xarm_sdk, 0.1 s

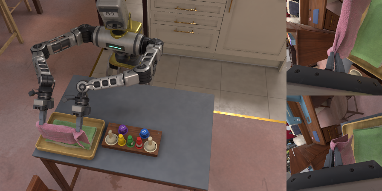R 662 -165 182, 70 9 -71, -71 -9 -70, 4. L 638 25 183, 70 8 -71, -70 -9 -70, 5. Base. Camera 1194 588 1300, -59 -23 -77, -33 94 -3
right.set_servo_cartesian([662.0, -165.1, 182.4, -135.4, 0.1, -82.9])
right.set_gripper_position(34)
left.set_servo_cartesian([637.8, 25.5, 182.8, -135.3, -0.1, -83.0])
left.set_gripper_position(41)
base.move(0.0, 0.0, 0.0)

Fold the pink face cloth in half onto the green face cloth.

right.set_servo_cartesian([661.7, -165.4, 182.8, -135.3, 0.1, -82.9])
left.set_servo_cartesian([637.2, 25.5, 183.2, -135.1, -0.1, -83.0])
left.set_gripper_position(39)
